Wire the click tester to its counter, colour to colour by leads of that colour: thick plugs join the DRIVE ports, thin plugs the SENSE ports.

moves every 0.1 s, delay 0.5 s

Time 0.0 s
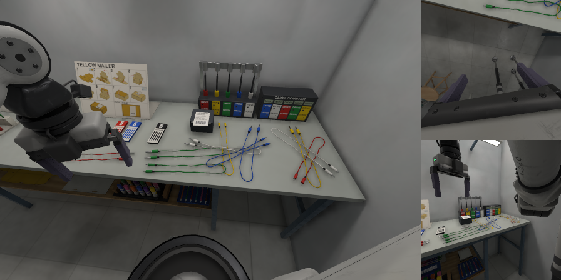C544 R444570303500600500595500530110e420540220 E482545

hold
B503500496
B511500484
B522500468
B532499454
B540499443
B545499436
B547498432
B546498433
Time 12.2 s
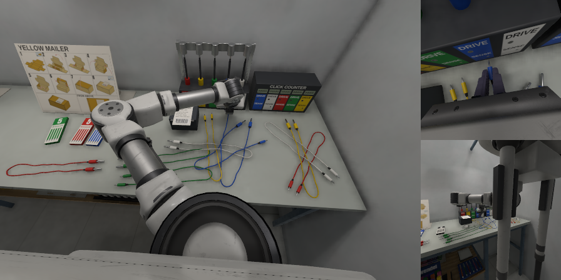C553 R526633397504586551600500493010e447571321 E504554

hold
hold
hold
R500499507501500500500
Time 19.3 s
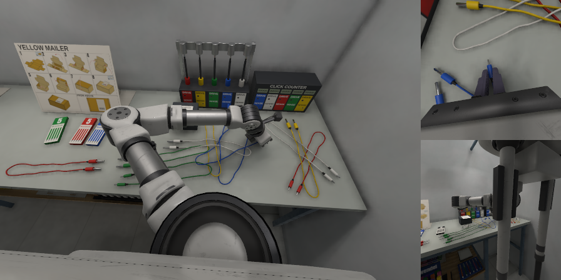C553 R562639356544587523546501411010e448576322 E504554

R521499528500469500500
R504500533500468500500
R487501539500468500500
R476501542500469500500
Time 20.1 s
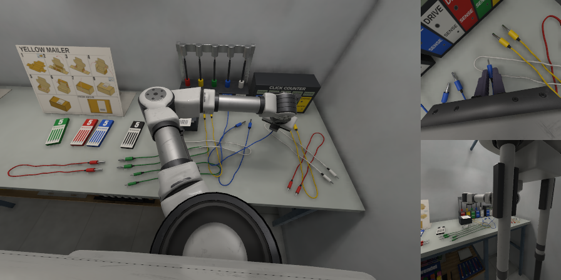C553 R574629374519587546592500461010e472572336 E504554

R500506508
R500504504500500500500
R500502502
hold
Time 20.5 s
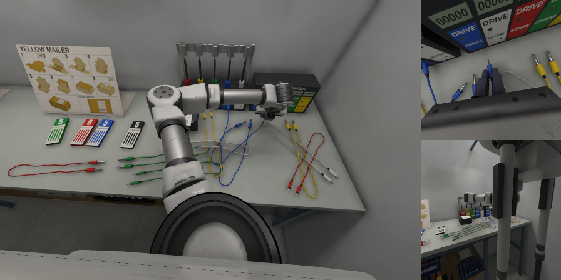C553 R566632389505587550600500491010e475573337 E504554

hold
R500500500
hold
hold
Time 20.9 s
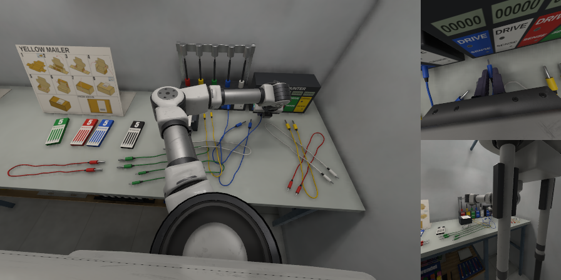C553 R565634392503586550600500493010e476574338 E504554

hold
R501501506500501500500
R503501511501502500500
R503501512
R502500511
R501500511
R501500517
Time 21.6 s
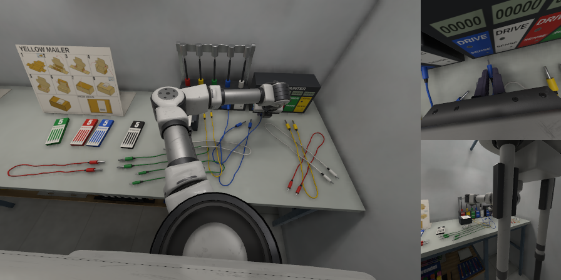C553 R566634393504586550600500492010e477574338 E504554

R501500522504500499500
R501501526507501499500
R499502520506500499500
hold
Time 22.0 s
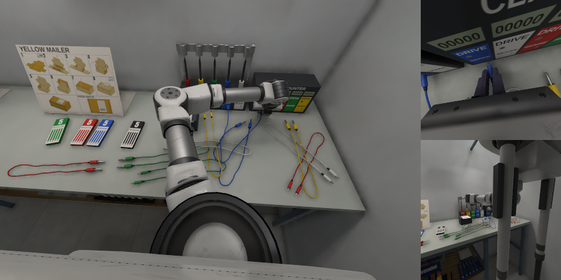C552 R567635396504587549600501491010e479574339 E504554

hold
hold
hold
R499499504501499500500
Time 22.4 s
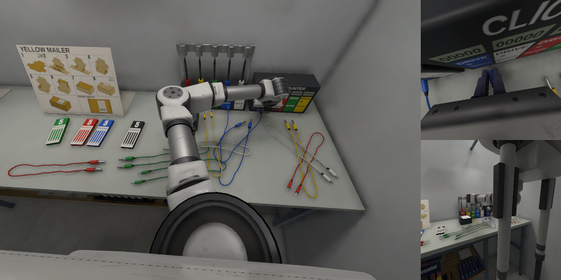C552 R567635401505586551599500490011e480574339 E504554

R500500500499499500500
R500500499
hold
hold
hold
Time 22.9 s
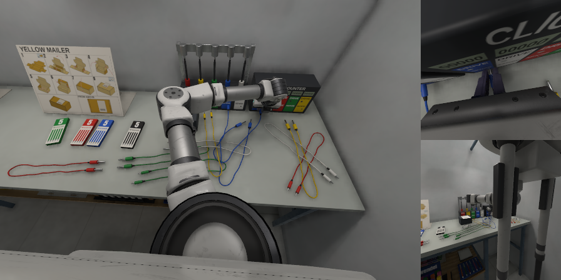C553 R567635401505586551599500490010e480574339 E504554

hold
R497499490500505500500
R494500482499509500500
R494507484499508500500
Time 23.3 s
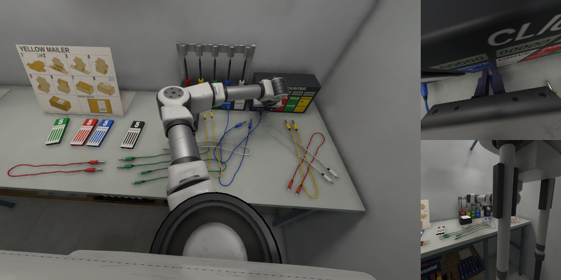C553 R567635401505586551600500491010e480574339 E504554

R497514491499505500500
R499515496
R500511498500501500510e498508499
Re501506500
R500502500
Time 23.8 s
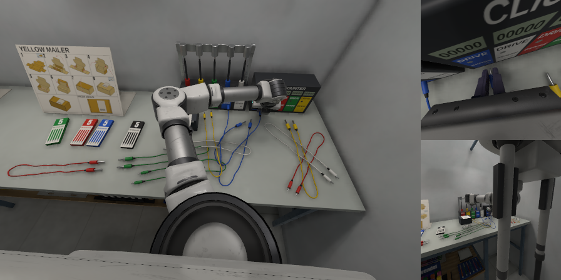C553 R565636396509586549598500482010e474574337 E504554

hold
R500499500
R500492500
R499484499
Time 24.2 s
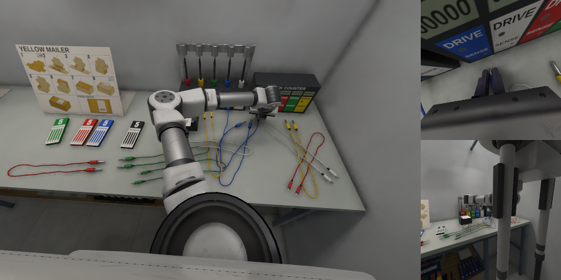C553 R565640394511587549598500479010e473577337 E504554

R498480494
R497479488
R497484487
R497491489
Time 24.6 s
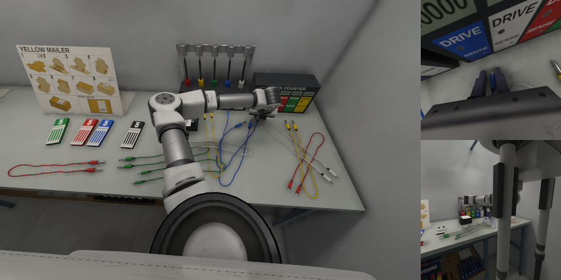C553 R565640394510587549598500479020e473577336 E504554

R498496494
R499498497
hold
hold
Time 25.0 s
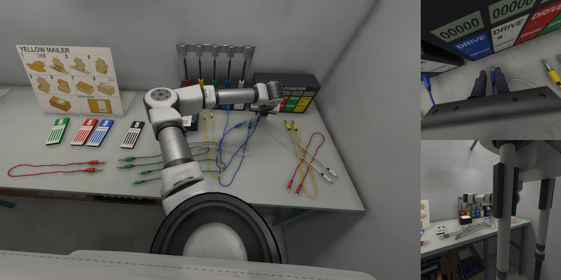C553 R564632391511586549598500479020e471572336 E504554

hold
hold
hold
R501506502500506500500
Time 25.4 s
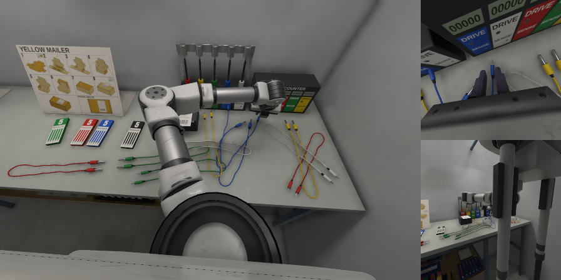C553 R563630388511587549598500479020e470571335 E504554

R502513504500512500500
R501518504500512500500
R501521502500509500500e494515497
R500520501500505500500
R500515500
R500508500
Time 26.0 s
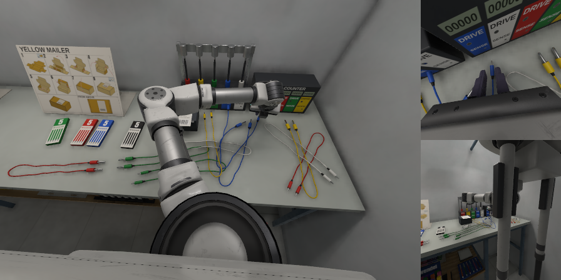C553 R564633389515587548596500471020e469573335 E504554

hold
R500502500500500500500
R500502500500500500480
hold
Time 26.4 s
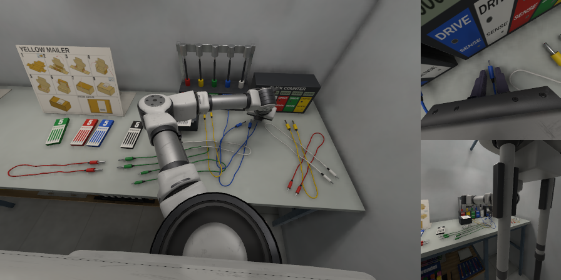C553 R564641390519587546593500463020e468578334 E504554

hold
hold
hold
hold
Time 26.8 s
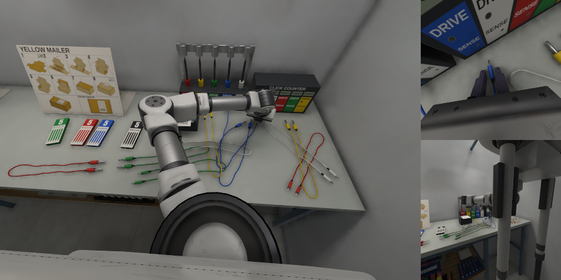C553 R564641390519586547593500462020e468578334 E504554

hold
hold
R498497492
R495491484
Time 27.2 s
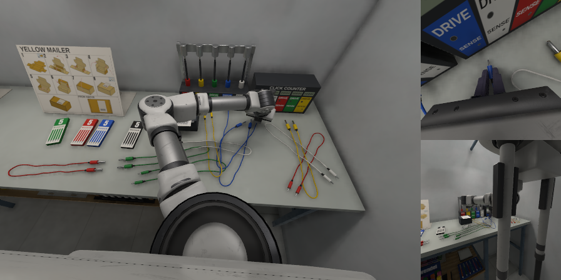C553 R564641390518586547593501463010e467578334 E504554

R493483481
R493478481
R495475487500498500500
R499474495500495500500
R505486504499489500500
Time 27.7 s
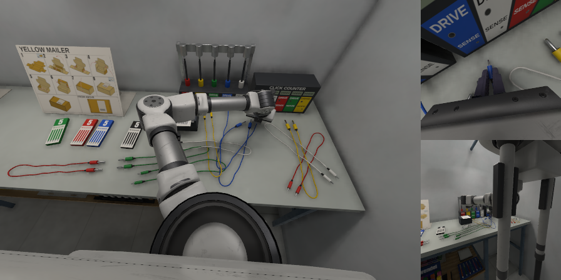C553 R563640387519586547593500462010e465577333 E504554

R510500513500484500500
R511510520500483501500
R510513523500485500500
R507512520500490500500e519510508
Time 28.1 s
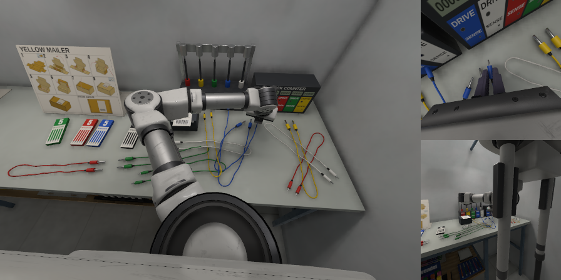C553 R561629381517586547594500466010e462570332 E504554

R503510514e512511504
R501506509500499500500e506505502
R501502505
R501501502
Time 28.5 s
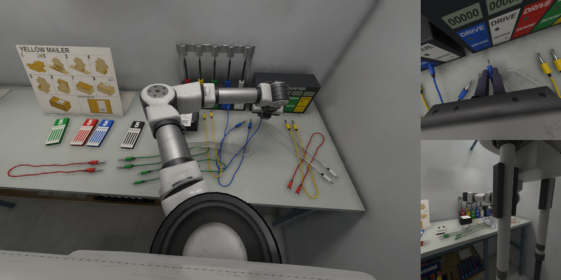C553 R565632390505587550600500491010e474571337 E504554

hold
hold
R500500500
hold
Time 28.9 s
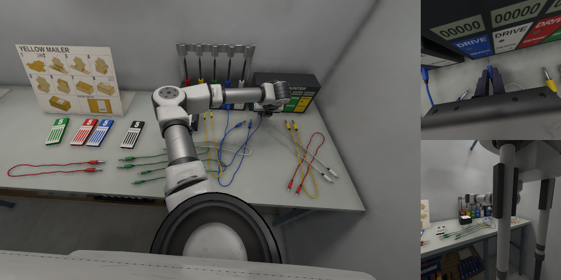C553 R566634393503587550600500493010e477574338 E504554

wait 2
R500500505
R500500510
R500500511
R501499510
R501499511501499500500
R501501514
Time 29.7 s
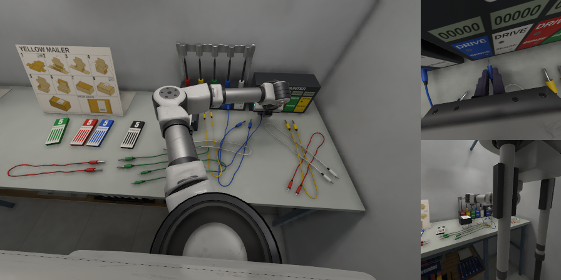C553 R566634394503587550600500493010e478574338 E504554

R501501515503500499500
R501501516504500499500
R500500515
hold
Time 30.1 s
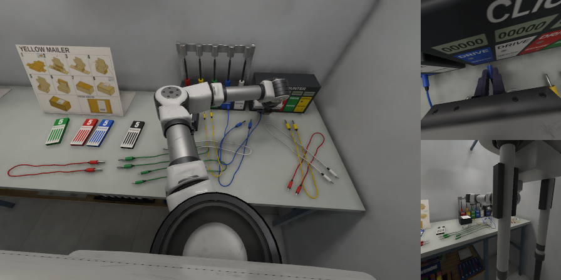C553 R566634398503587549600500493010e479574339 E504554

hold
hold
R500500506502500499500
R500500500501500500500
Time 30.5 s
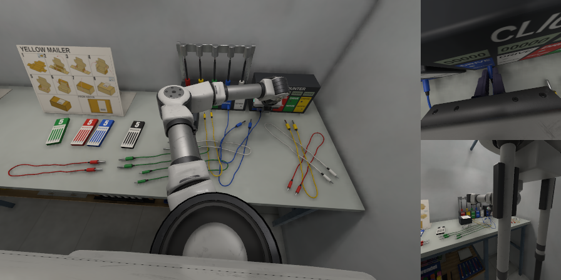C552 R567634401503587550600501493010e481574340 E504554

R500500499501500500500
hold
hold
R500500500500500500510
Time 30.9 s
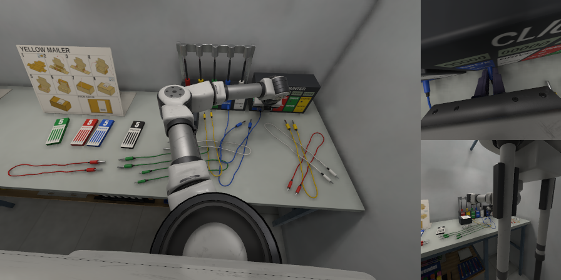C552 R567634401503587549600500493010e480574339 E504554

R500500499500500500509
hold
hold
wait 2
R499495497
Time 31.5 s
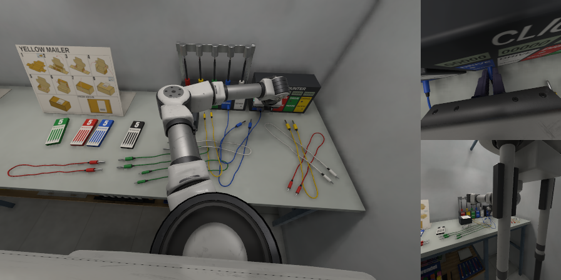C553 R567634400503587550600500493010e480573339 E504554

R499488492
R495483486500503500500
R488482482500509500500e475493491
R483487483500514500505
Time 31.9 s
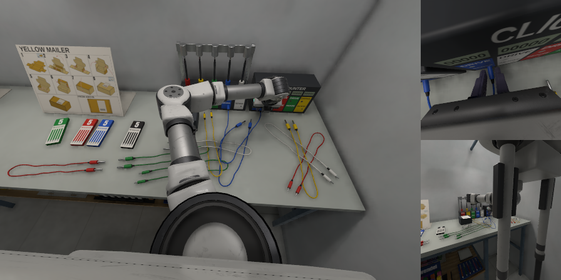C553 R567634400503587550600500493019e480573339 E504554

R481495486500516500500
R481499488500516500500
R480500488500517500500
R480501489500517500500
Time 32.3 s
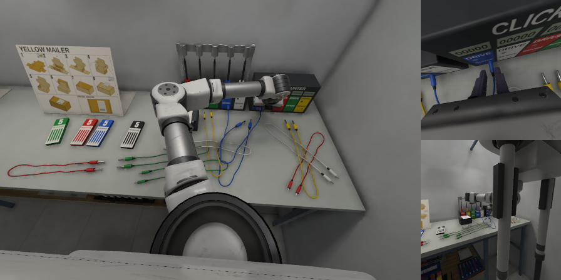C553 R564628395506586550599500487019e474570337 E504554

R480501489500517500500
R480501489500517500500
R480501489500517500500
R480501488500516500500
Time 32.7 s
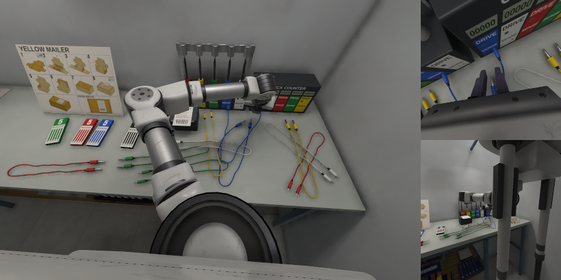C553 R555626389518587547593500463024e459569330 E504554

R480502488500516500500
R482504490500514500500
R486508493500509500500
R491508495500505500500
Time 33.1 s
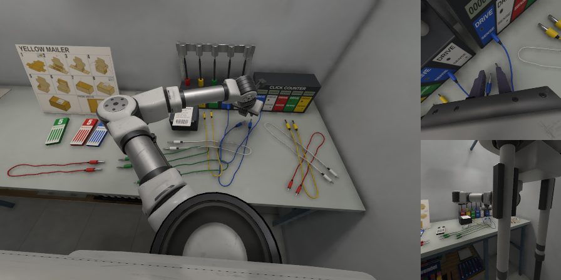C553 R545627383531587539578500438024e447570321 E504554

R495505497
R498502499
R500501500
hold
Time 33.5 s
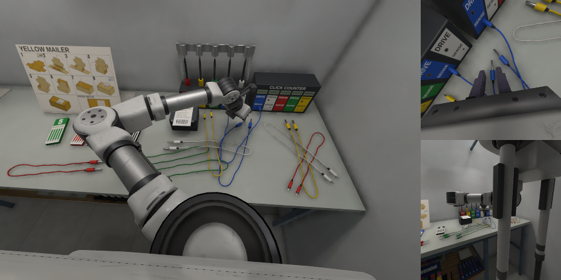C553 R539629380537586534567500426024e439572313 E504554

hold
hold
hold
R501508501e500508500
R502516502
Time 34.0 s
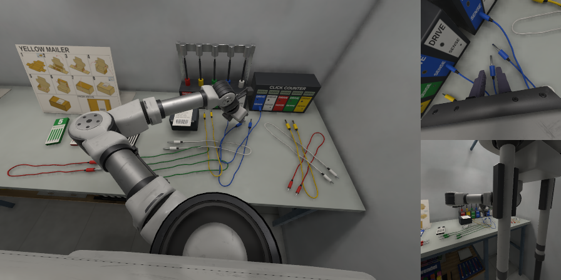C553 R537630379538587533566500425024e438573312 E504554

R502521501
R501521501
R500517500
R500512500
R500506500
hold
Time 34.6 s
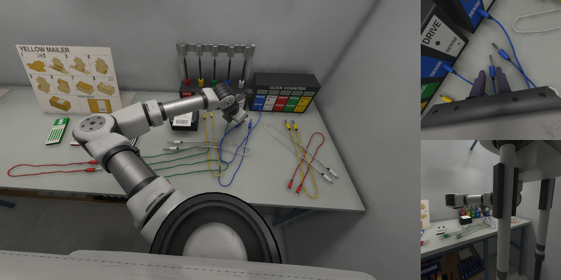C553 R538635379537587533566500425024e439577313 E504554

R500502500500500500476
hold
hold
R500502500499500500500
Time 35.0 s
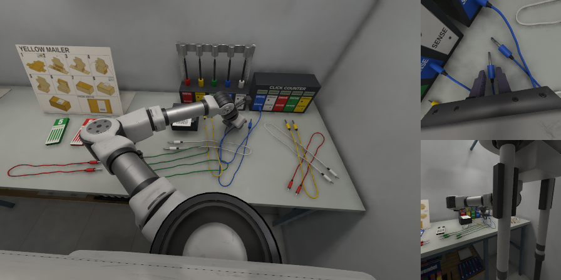C553 R538641380537587533566501425024e439579313 E504554

hold
hold
hold
hold
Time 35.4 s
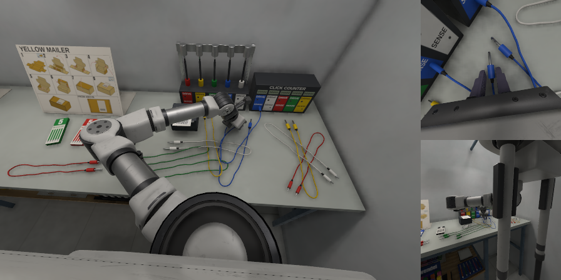C553 R538641380537586534566501425014e439579313 E504554

R500492500
R499481500500499500500
R496470502500495500500
R492467503500490500500
R489474505500486500500
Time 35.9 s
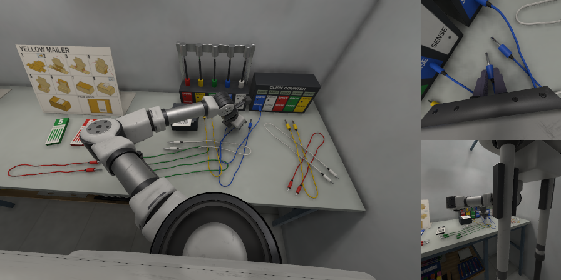C553 R538641380538587533566500424014e439579313 E504554

R488484506500484500500
R487491507500483500500
R486495506499482500500e500499500
R486497506500482500500e500499500
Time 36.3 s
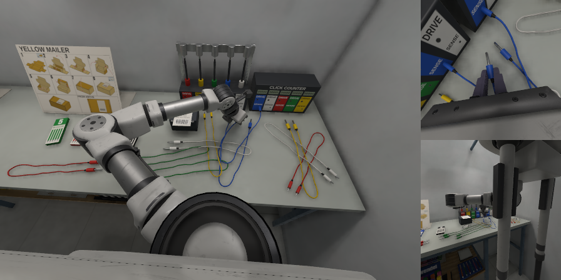C553 R536630380535586536571500430014e438573312 E504554

R486498506500483500500
R486498506500483500500
R486498506500482500500
R487498508500482500500
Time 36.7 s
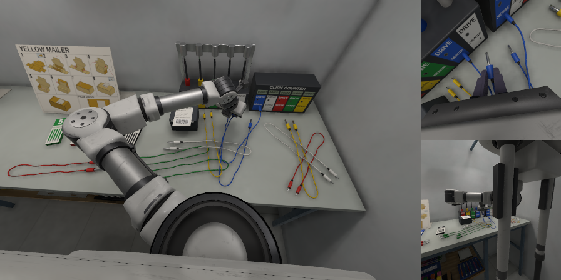C553 R530625383525587543587500450014e437570312 E504554

R488498511500484500500
R492499513500489500500
R496500513500495501500
R499500510500498501500
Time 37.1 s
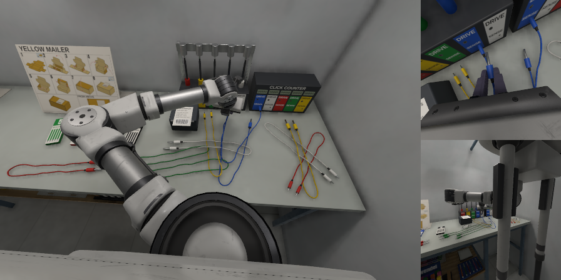C553 R524624386512586549597500475014e438567312 E504554

R499500506500499500500
hold
R500500501
hold
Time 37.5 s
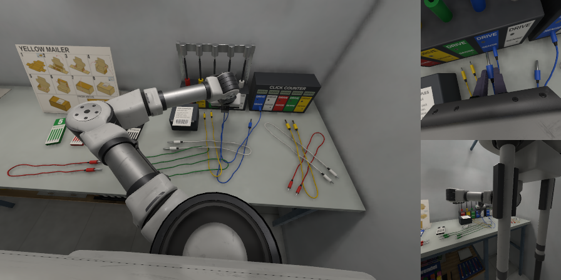C553 R521623391504586550600500492014e441566315 E504554

hold
hold
hold
hold
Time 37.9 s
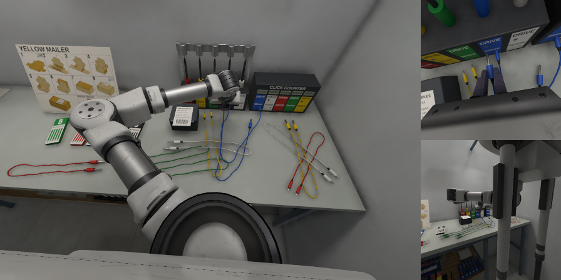C553 R521623393503586550600500493014e441566315 E504554

R501499505499500500500
R502499510498500500500
R502499511
R500500510
R500500512
R501500514
R501500515
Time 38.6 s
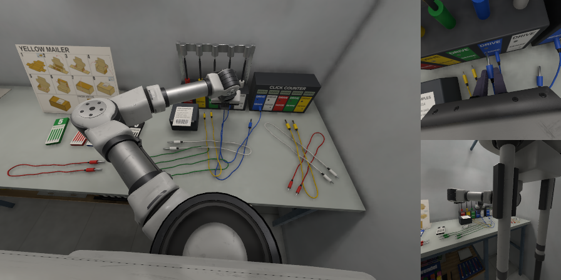C553 R521623395503587549600500493014e443566317 E504554

R501500516501500500500
R501500518503500500500
R501501518505500499500e504507504
R501500515e503507503
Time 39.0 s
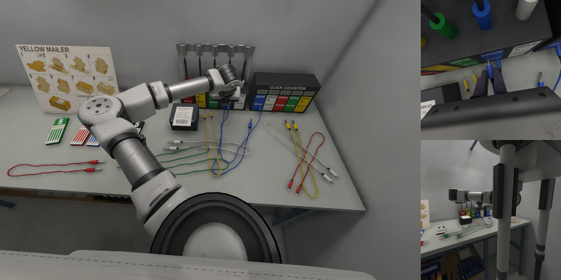C553 R521623400503587548600500493014e445566319 E504554

hold
hold
hold
hold
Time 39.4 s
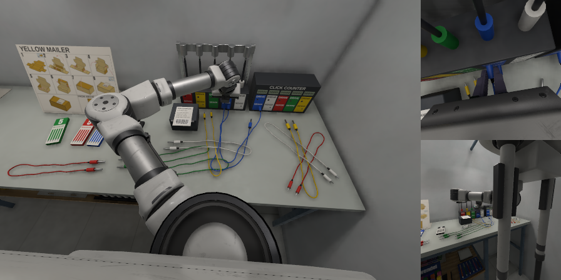C552 R522623404503588548600500493014e447567321 E504554

R500500506502500500500
R500499500501500500500
R500499499
hold
hold
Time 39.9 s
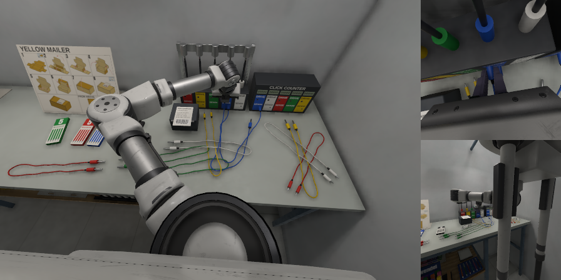C552 R522623404503587548600500493014e447567322 E504554

R500499500500500500510
R500499499500500500509
hold
hold
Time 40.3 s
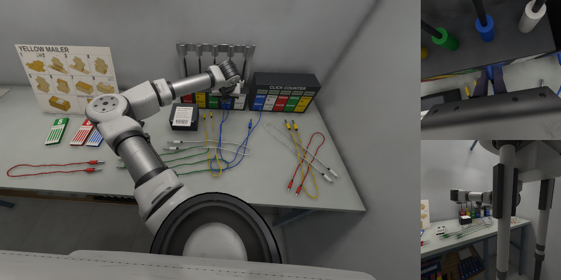C553 R522623403503587549600501493014e447567321 E504554

hold
hold
R500496498
R500486493
R505478485500502500500
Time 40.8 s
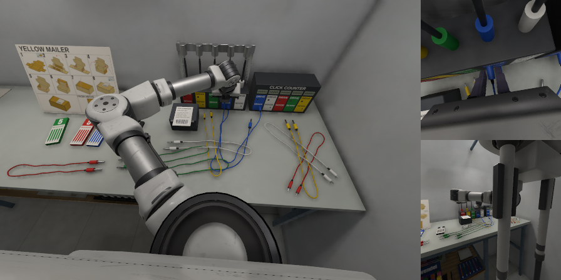C553 R522622403503587549600501493023e447567321 E504554

R515475476500505500500
R527481470501507500500
R537492469501510500500
R542505471500511500500e512503511
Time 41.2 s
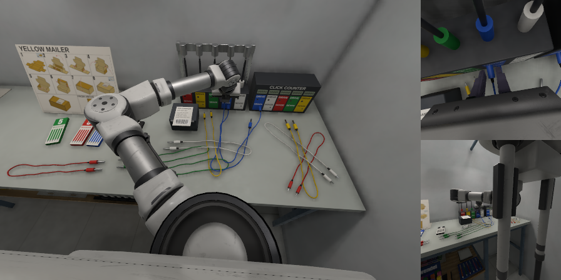C553 R522620402503587549600500493023e446565320 E504554

R541515472500509499500e514509513
R535525476500507499500e514514513
R528533481500504500500e514517513
R520532486
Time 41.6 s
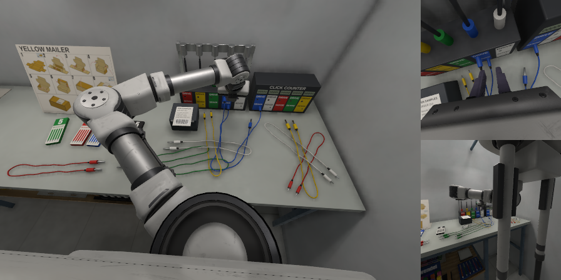C553 R532612390508587549598501483023e446560320 E504554

R512524491
R506514496
R503507498
hold
